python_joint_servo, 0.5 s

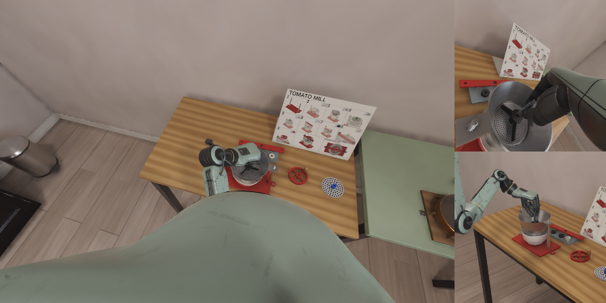R joints -23 -3 115 -48 -93 62, 522 9 185, 14 -20 -97, 61 -75 24, 0, tips 20 42 149, 22 68 150, 8 54 76, -14 52 68. Torso joints 776. Camera 97 15 941, 51 11 -85, 22 -98 0
arm.servo_j([-0.397, -0.048, 2.014, -0.845, -1.625, 1.078])
arm.gripper.move(0.000)
arm.move_thumb(0.020, 0.042, 0.149)
arm.move_index(0.022, 0.068, 0.150)
arm.move_middle(0.008, 0.054, 0.076)
arm.move_ring(-0.014, 0.052, 0.068)
torso.move(0.776)

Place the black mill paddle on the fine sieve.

arm.servo_j([-0.398, -0.050, 2.004, -0.845, -1.617, 1.088])
arm.move_thumb(0.020, 0.044, 0.148)
arm.move_index(0.022, 0.067, 0.149)
arm.move_middle(0.008, 0.053, 0.077)
arm.move_ring(-0.014, 0.051, 0.068)
